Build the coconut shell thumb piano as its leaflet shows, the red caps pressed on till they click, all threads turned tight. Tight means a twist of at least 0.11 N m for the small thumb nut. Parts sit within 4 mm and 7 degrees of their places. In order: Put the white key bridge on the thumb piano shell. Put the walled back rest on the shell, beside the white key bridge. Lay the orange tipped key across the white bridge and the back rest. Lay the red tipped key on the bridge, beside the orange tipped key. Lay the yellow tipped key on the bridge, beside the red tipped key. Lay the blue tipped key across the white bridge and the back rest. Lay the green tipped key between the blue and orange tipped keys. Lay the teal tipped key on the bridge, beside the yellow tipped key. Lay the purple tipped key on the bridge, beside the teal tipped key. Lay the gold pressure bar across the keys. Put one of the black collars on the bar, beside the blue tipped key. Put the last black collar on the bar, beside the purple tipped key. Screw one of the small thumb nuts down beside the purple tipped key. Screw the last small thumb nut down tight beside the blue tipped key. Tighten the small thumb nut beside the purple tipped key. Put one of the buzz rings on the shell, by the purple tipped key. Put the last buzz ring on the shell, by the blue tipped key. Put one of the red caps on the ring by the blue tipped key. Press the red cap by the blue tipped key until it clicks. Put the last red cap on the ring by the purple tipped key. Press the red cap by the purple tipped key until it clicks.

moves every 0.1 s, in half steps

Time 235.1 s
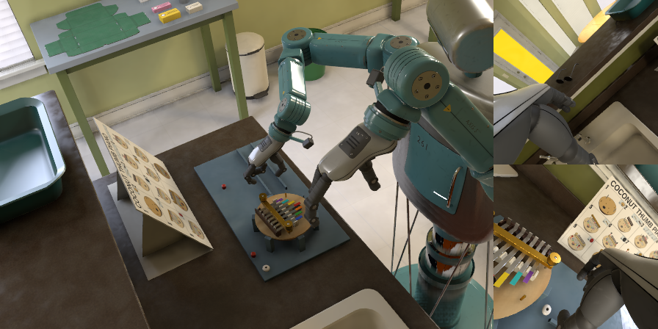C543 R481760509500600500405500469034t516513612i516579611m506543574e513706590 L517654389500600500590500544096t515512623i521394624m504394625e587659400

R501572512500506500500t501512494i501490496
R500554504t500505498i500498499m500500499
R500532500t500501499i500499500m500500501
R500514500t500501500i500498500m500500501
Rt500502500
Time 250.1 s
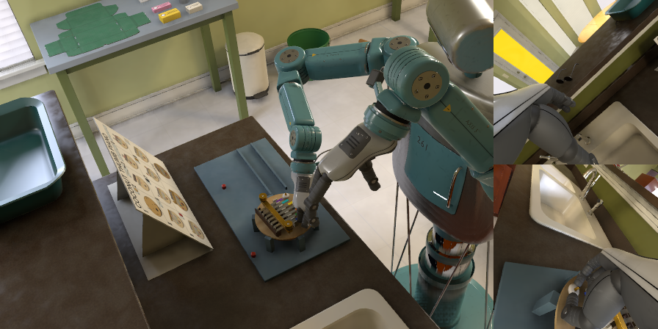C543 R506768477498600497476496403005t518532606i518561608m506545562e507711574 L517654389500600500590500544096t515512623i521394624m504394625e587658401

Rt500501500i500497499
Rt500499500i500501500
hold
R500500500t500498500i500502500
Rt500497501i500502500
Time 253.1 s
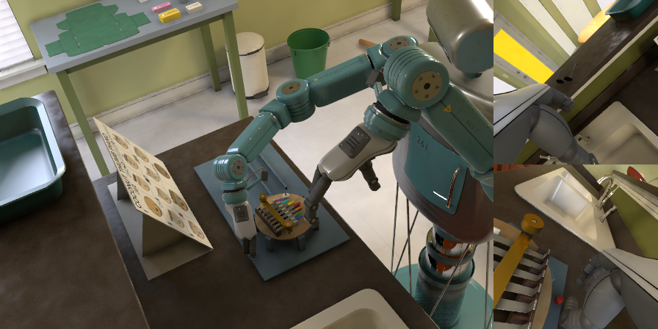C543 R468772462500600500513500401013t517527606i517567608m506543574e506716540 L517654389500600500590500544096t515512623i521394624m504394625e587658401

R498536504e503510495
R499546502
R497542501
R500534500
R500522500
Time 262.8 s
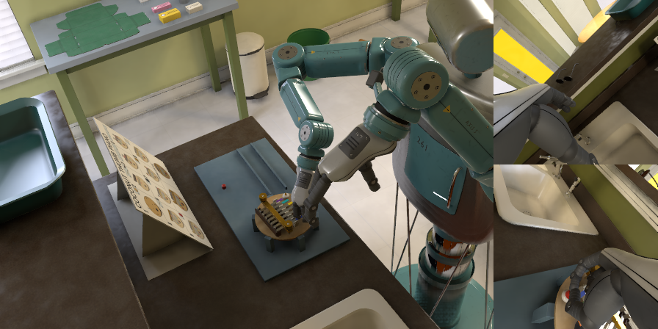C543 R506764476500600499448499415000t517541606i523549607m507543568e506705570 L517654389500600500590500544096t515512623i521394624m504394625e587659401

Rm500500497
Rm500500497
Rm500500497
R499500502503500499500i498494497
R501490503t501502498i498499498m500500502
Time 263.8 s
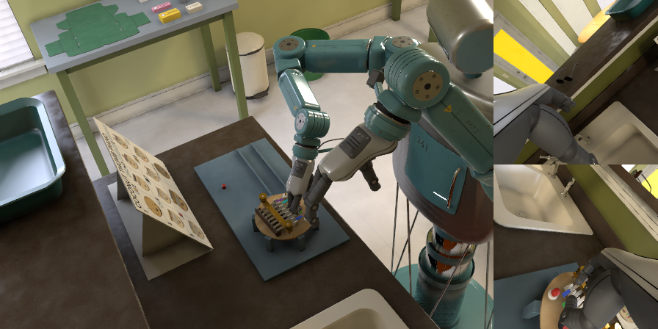C543 R502756480500600500445500416011t517528607i518566607m506543574e506701572 L517654389500600500590500544096t515512623i521394624m504394625e587658401

R429492562500516500500
R419498570500516500500e522492561
R415502573500516500500e523492555
R415504573502518501500
R417508574502518501500
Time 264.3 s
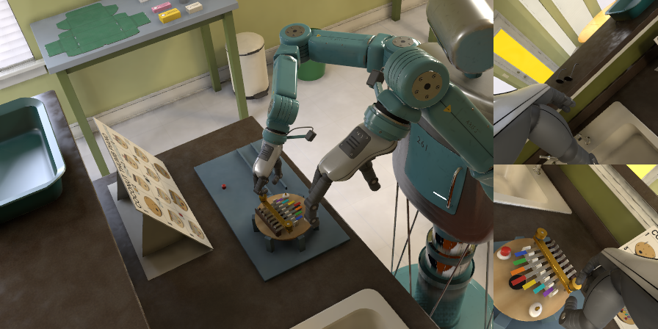C543 R481756499500600501433501426013t517527606i518567608m506543574e512700587 L517654389500600500590500544096t515512623i521394624m504394625e587659401

R417510574502518501500
R417514574500518500500
R418516572500518500500
R418522572502516501500
R419528570502516501500e507502510
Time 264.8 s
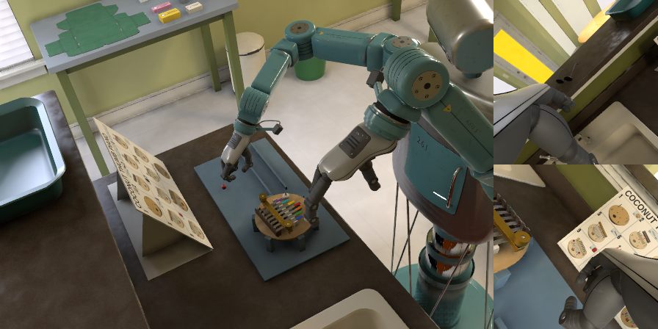C543 R459760518501600501423501437013t517527606i518567608m506543574e516702594 L517653389500600500590500544096t515512623i521394624m504394625e587659401

R422540568501516503500
R433546559499514502500
R455552539500510500500
R477544520
R492526507
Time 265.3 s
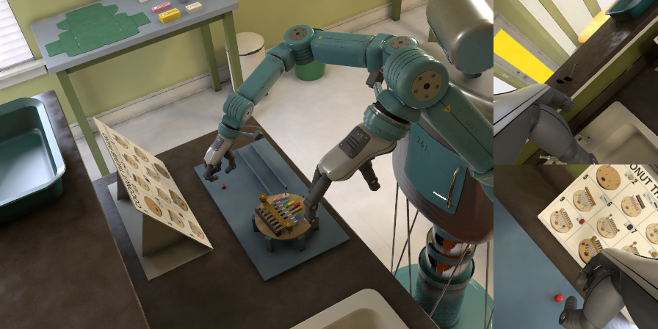C543 R447771529501600501417501444013t517527606i518567608m506543574e515705593 L517654389500600500590500544096t515512623i521394624m504394625e587659401

hold
hold
hold
R499518497
R497536497499502502500
R497546497
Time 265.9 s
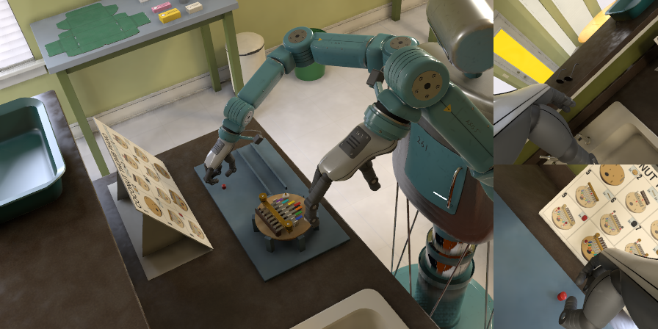C543 R446775529500600501417501444013t517527606i518567608m506543574e515707592 L517653389500600500590500544096t515512623i521394624m504394625e587659401

R499542497
R500534500
R500524500
R500512500
hold
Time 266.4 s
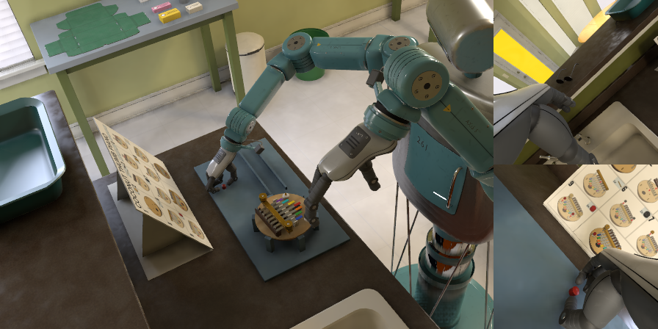C543 R446783529500600501417500445013t517527606i518567608m506543574e514711591 L517654389500600500590500544096t515512623i521394624m504394625e587659401

hold
R500500500t500503500i500497500
Rt500505500i500495500
hold
Ri500495500
Ri500495500
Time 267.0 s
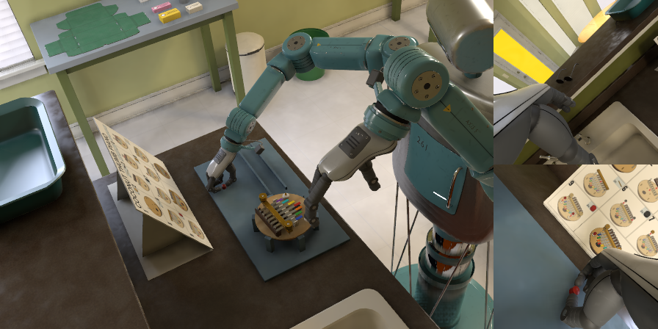C543 R446783529500600501417500445006t517532607i518562608m506543574e514711591 L517654389500600500590500544096t515512623i521394624m504394625e587659401

Rt500501500i500495500
Rt501502500i501495500
Rt501503500i501495500
Rt500499499i500499499
Rt500501498i500498498m500500499
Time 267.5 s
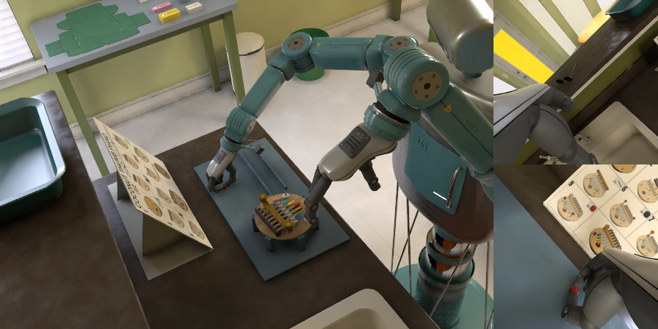C543 R446783529500600501417500445002t518533607i519558609m506543574e514711591 L517654389500600500590500544096t515512623i521394624m504394625e587659401

Rt500504497i500496497m501500497
Rt501506498
R500498500i501495498m500500497
R500490500i501494498m500500497
R500478500t500505498m500500497
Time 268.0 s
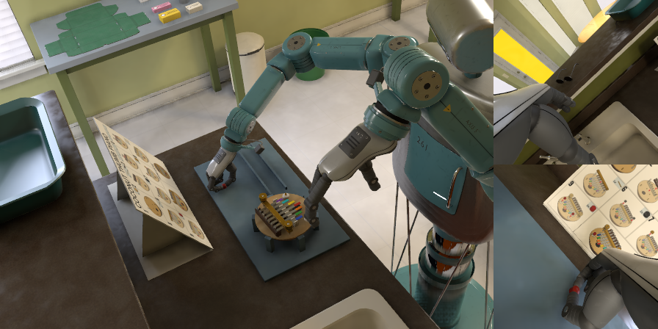C543 R446782529500600501417500445001t518534606i519557608m506543570e514710591 L517654389500600500590500544096t515512623i521394624m504394625e587659401

R506460496498502499500m500500497e504478511
R515444492498504499500
R534436478500512500500i501494497m500500497
R555440466500520500500
R569448455500528500500m500500497
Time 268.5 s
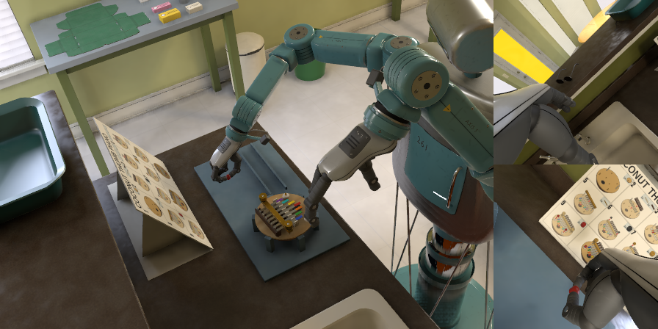C543 R453769524500600500412500452001t518534606i518557608m507543566e516705594 L517654389500600500590500544096t515512623i521394624m504394625e587658401

R577460452500530500500
R582472448500530500500
R584480447501532498500m500501499e479492468
R584486447501532498500
R584490447500532500500
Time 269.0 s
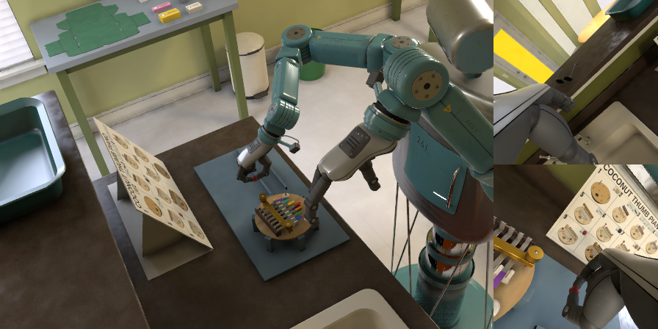C543 R475761511499600500402499478001t518534606i518557608m507544563e512703589 L517654389500600500590500544096t515512623i521394624m504394625e587659401

R584498447498532499500
R581502449501530498500
R562506461501524498500
R541508473501516498500
R521508488
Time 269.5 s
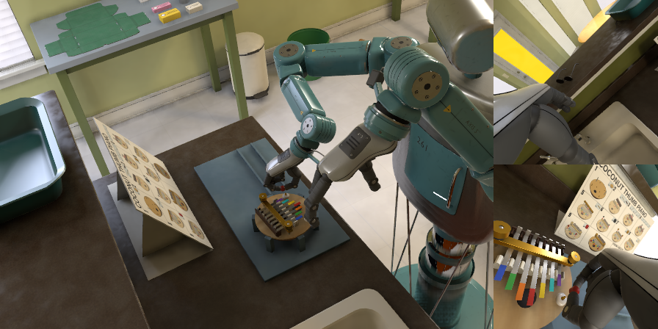C543 R492762500500600500400500501001t518534606i518557608m507544563e506706572 L517654389500600500590500544096t515512623i521394624m504394625e587659401

hold
R500500500500500500500
hold
hold
R500504500500500504500e500496496
R503508499500500509500
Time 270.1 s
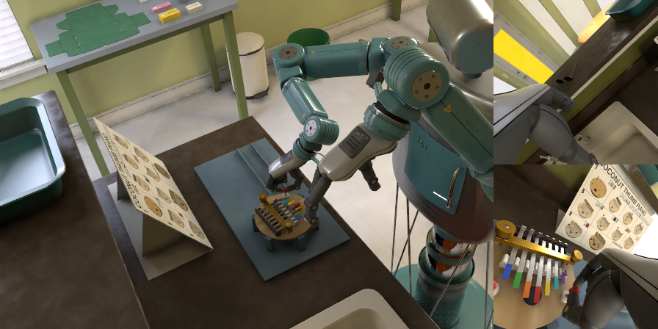C543 R493762499499600500400499502001t518534606i518557608m507544563e506707571 L517654389500600500590500544096t515512623i521394624m504394625e587658401

R503508499
R502508501
R499506502499500502500
R499506502
R497504501
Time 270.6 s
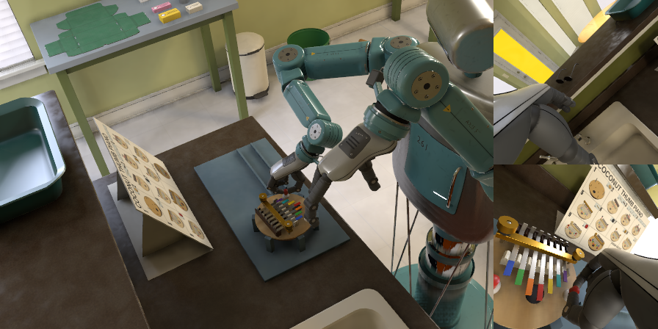C543 R493764499495600500400495502001t518534606i518557608m507544563e506707570 L517654389500600500590500544096t515512623i521394624m504394625e587658400

R497504503
R499504502
R500504500
R501506498
hold
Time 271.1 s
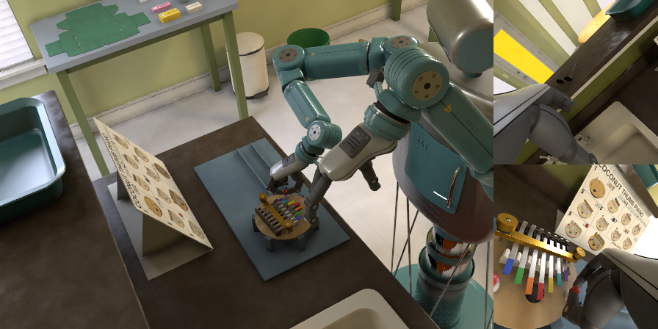C543 R493765500495600500400495502001t517534606i518557608m507544563e506708570 L517653389500600500590500544096t515512623i521394624m504394625e587658400

R500504500
hold
hold
hold
Rt500502499i500497498
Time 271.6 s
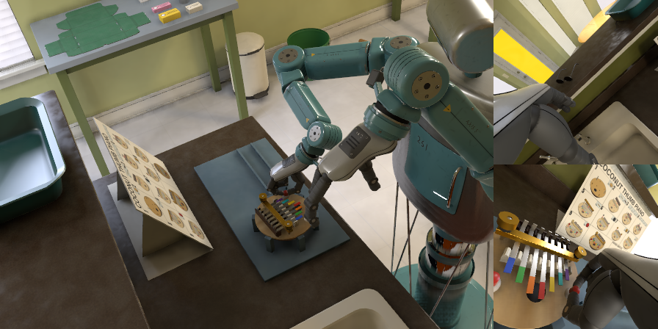C543 R493766500495600500400495502001t517534606i518557608m507544563e506708570 L517654389500600500590500544096t515512623i521394624m504394625e587658400

R500498500t500501500i500499500
Rt500499500i500501500
Rt500498500i500501500
Rt500497500i500502499
Rt500496501i500503500
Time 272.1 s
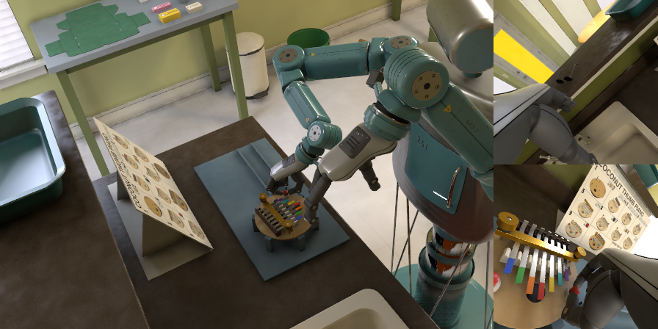C543 R493765500495600500400495502004t517532606i518559608m507544563e506708570 L517654389500600500590500544096t515512623i521394624m504394625e587658400

Rt500496500i500504500
Rt500499500i499504500m500499504
Rm500500506
Rm500500506
R500498500501500498500t500501500m500500506
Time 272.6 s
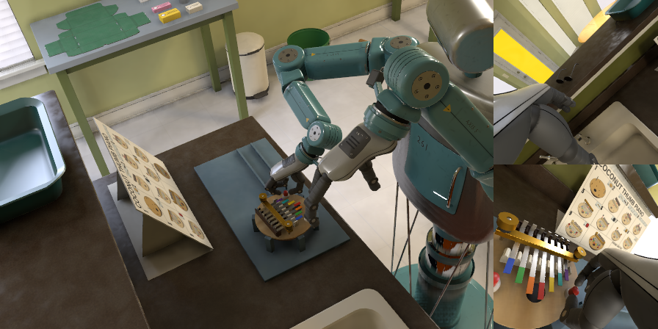C543 R493765500495600500400495502009t517530607i518564608m507544569e506708570 L517654389500600500590500544096t515512623i521394624m504394625e587658400

R500492500500500496500m500500505
R500488500500500496500
R500488500500500496500
R500488500501500494500m500500501
R500490500
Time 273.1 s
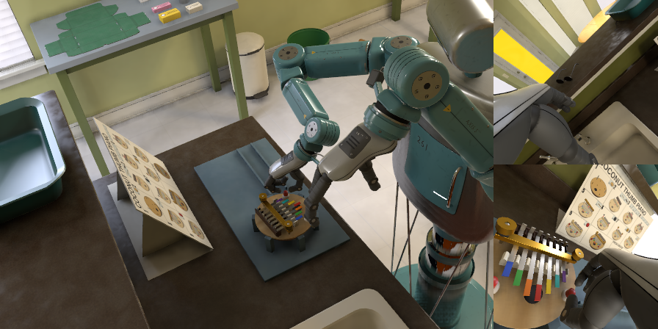C543 R493763500499600500400499502009t517530607i518564608m507544574e506707571 L517654389500600500590500544096t515512623i521394624m504394625e587658400

hold
hold
Rt500503500i500497500
Rt500505500i501494500
hold
Ri501494500
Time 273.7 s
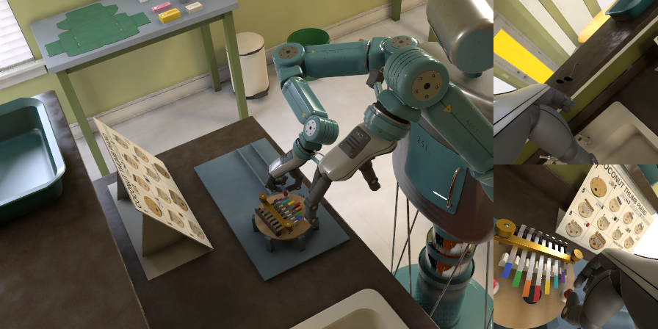C543 R493762500500600500400500502002t517534607i518559608m507543574e506706571 L517654389500600500590500544096t515512623i521394624m504394625e587658400

Ri500494500
Rt500501500i500494500
Rt500502500i501495499
Rt500503500
Rt500504500
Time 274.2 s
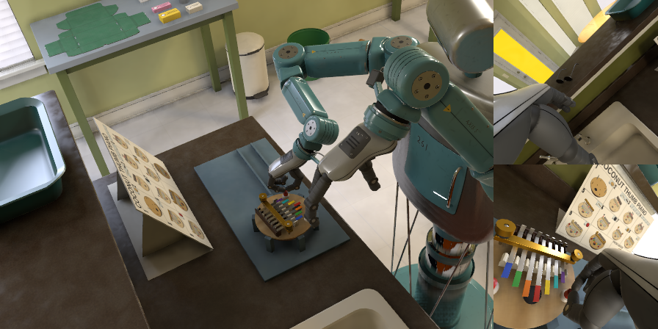C543 R493762500500600500400500502000t517537607i519552608m507543574e506706571 L517654389500600500590500544096t515512623i521394624m504394625e587658400

R500504500t500504500
R500510500t500505500
R500514500t500501499
R500514500t501503498i501496498m500500499
R500518500501500498500t501506496i501493496m500500497
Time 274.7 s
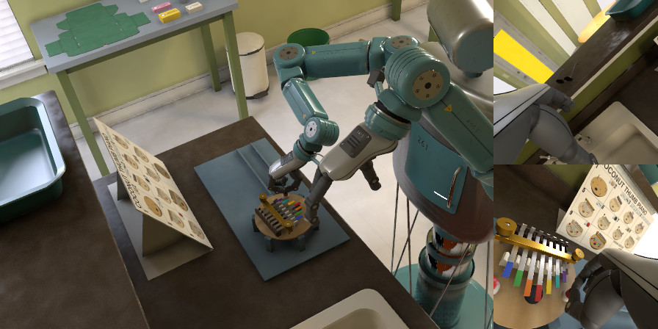C543 R493763499499600500400499502000t517540606i520552607m507544574e506707571 L518653389500600500590500544096t515512623i521394624m504394625e587658400

R502520501t501508496i501491496
R498500499500500500500m500500497
R499500502501500498500m500500497
R500502500m500500497
Rt502509496m500500497
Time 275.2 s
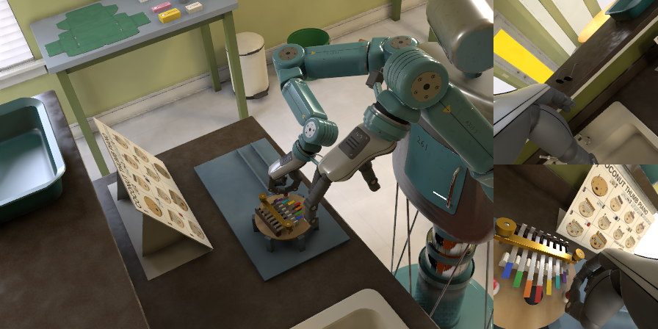C543 R493763499500600500400500502000t517540606i521550607m507544569e506707571 L517654389500600500590500544096t515512623i521394624m504394625e587659400

Rm500500497
Rm500500497
Rt502509495m500500497
R502496501t501505498i500496497m500500499
R504484502t498491506i497511505m500500504
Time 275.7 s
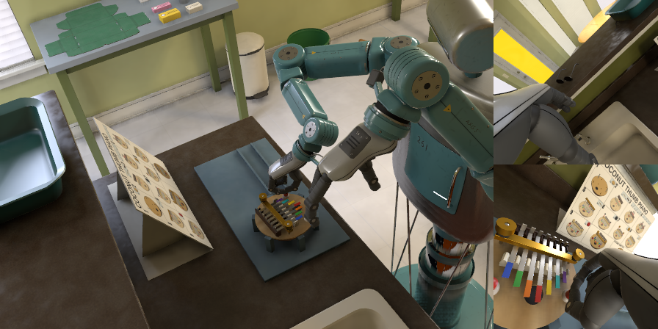C543 R493763499500600500400500502000t517540606i520550607m507544565e506707571 L517654389500600500590500544096t515512623i521394624m504394625e587658400

R502460501t498474509i495529509m500499507
R500432500500496500500t496471508i496531508m500499508
R500414496500488500500t498481504i497523504m499500506
R500404491500478500500t499490501e503446512
R501414489503470499500m500501501
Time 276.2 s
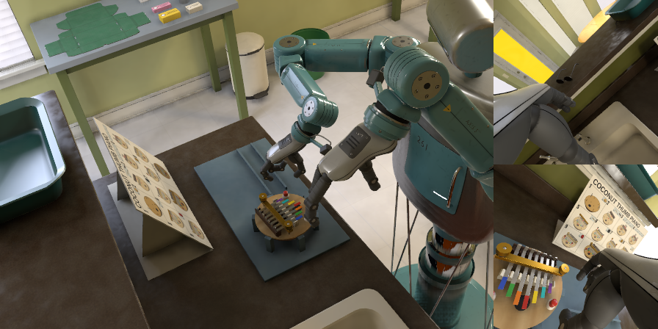C543 R493746499500600500400500494035t514513616i515583617m506543574e506699573 L517653389500600500590500544096t515512623i521394624m504394625e587658400

R503434488503466499500t501497500
R501458487500464500500i500501500
R501474489498462499500
R501486489500468500500
R502496492500476500500
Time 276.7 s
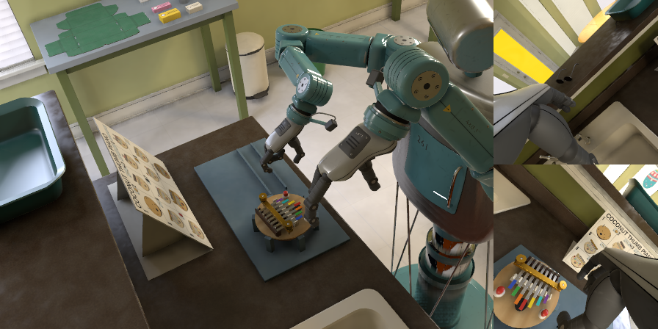C543 R494735496500600501407500463039t515510616i515584617m506544574e508694577 L517654389500600500590500544096t515512623i521394624m504394625e587658400

R501500494500486500500
hold
R500500500
hold
hold
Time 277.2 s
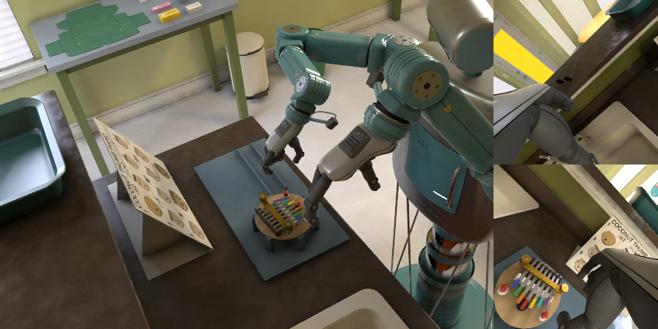C543 R494735495500600501410500457039t515510616i515584617m506544574e508694578 L517654389500600500590500544096t515512623i521394624m504394625e587658400

hold
hold
hold
hold
hold
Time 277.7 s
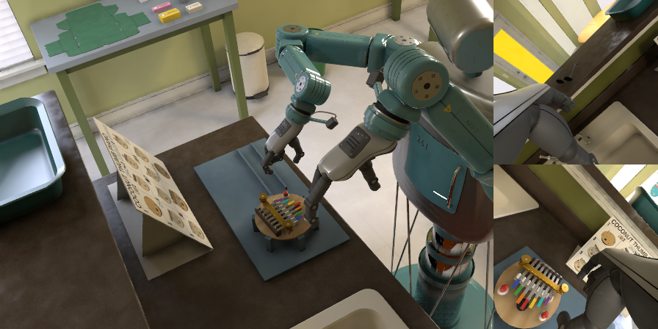C543 R494735495500600501410500457039t515510616i515584617m506544574e508694578 L517654389500600500590500544096t515512623i521394624m504394625e587658400

done
